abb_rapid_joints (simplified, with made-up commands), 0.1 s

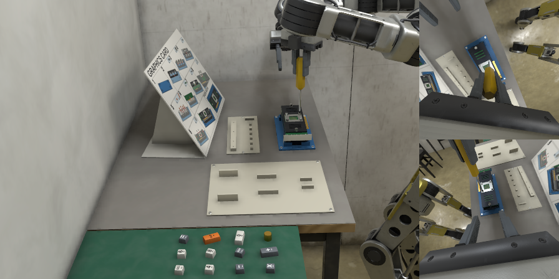R joints 83 15 -84 61 -54 80 100, 477 41 154, -37 60 -71, 85 53 0, 44. L joints 117 45 -108 117 -73 83 -29, 378 159 193, 0 0 -100, -99 13 0, 22. Torso joints 431. Base. Camera -238 1463 722, 53 -71 -46, -82 -57 -7
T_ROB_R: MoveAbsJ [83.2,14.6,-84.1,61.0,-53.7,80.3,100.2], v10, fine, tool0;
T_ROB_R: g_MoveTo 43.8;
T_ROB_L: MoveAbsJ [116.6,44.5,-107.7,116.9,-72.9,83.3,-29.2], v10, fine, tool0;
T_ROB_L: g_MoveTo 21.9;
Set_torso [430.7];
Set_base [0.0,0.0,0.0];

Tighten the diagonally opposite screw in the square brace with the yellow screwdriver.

T_ROB_R: MoveAbsJ [83.2,14.6,-84.1,61.1,-53.7,80.3,100.3], v10, fine, tool0;
T_ROB_L: MoveAbsJ [117.0,44.6,-107.3,116.7,-72.3,83.7,-29.0], v20, fine, tool0;
T_ROB_L: g_MoveTo 0.5;
